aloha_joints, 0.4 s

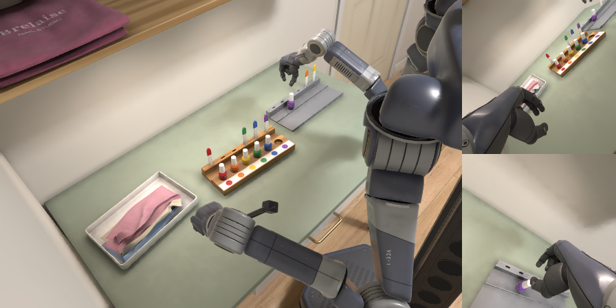R joints 40 22 -31 98 0 -77 17, 534 -333 149, 8 -3 -100, 92 -39 8, 11, tips 15 28 124, 15 66 125, 6 44 74, -10 40 66, -21 40 59. L joints 106 40 -82 108 69 -76 -39, 394 349 158, 8 -4 -100, -86 50 -9, 21, tips 15 -28 124, 23 -65 125, 6 -65 125, -10 -40 66, -21 -39 59. Torso joints 615. Base. Camera 64 702 895, 43 -57 -70, -84 -53 -8
[1.850, 0.698, -1.424, 1.881, 1.199, -1.324, -0.689, 0.22, 0.015, -0.028, 0.124, 0.023, -0.065, 0.125, 0.006, -0.065, 0.125, -0.010, -0.040, 0.066, -0.021, -0.039, 0.059, 0.694, 0.391, -0.547, 1.718, 0.005, -1.347, 0.299, 0.12, 0.015, 0.028, 0.124, 0.015, 0.066, 0.125, 0.006, 0.044, 0.074, -0.010, 0.040, 0.066, -0.021, 0.040, 0.059, 0.615, 0.000, 0.000, 0.000]

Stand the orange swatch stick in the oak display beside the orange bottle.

[1.849, 0.699, -1.423, 1.881, 1.199, -1.324, -0.687, 0.22, 0.015, -0.028, 0.124, 0.024, -0.066, 0.125, 0.006, -0.065, 0.125, -0.010, -0.040, 0.066, -0.021, -0.039, 0.059, 0.834, 0.436, -0.480, 1.635, 0.152, -1.284, 0.087, 0.12, 0.015, 0.028, 0.124, 0.015, 0.066, 0.125, 0.006, 0.044, 0.074, -0.010, 0.040, 0.066, -0.021, 0.040, 0.059, 0.615, 0.000, 0.000, 0.000]
